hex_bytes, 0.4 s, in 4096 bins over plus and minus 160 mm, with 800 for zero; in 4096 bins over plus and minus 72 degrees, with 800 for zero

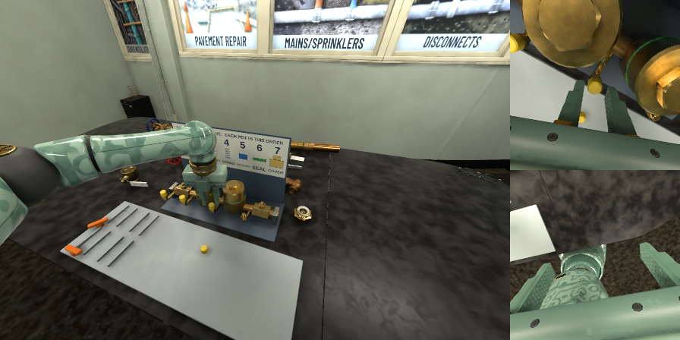R 304 92 93, 1 100 0, 94 0 -35, 110. L -136 402 391, -1 100 -1, 100 1 -2, 28. Base. Head 6 36. Camera 499, 0 59 81, 100 0 0

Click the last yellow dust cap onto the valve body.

8008008008008008000006DE7DE4D27FC80A716BFA800800800800800
